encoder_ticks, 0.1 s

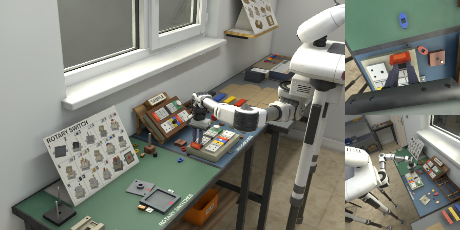R joints -79 98 94 121 86 83 53, 635 140 77, 0 2 -100, 100 -7 0, 21. Torso joints 665. Base. Camera -41 1643 971, 44 -80 -42, -87 -49 3
1148,3168,3121,3423,3025,2989,2648,21,665,0,0,2048

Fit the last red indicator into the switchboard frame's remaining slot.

1145,3172,3114,3422,3017,2992,2652,21,665,0,0,2048
